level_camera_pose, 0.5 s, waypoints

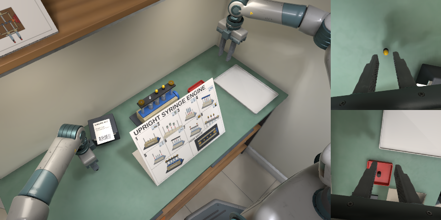R 286 757 829, 0 100 0, 64 0 -77, 38. L -306 912 341, 0 100 0, -65 0 76, 32. Base. Camera 977, 0 83 56, 100 0 0
R572689457500600500564500423038 L423728335500600500435500576032 B500500500

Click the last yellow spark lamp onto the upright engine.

R572689457499600500564500423038 L423740335500600500435500576032
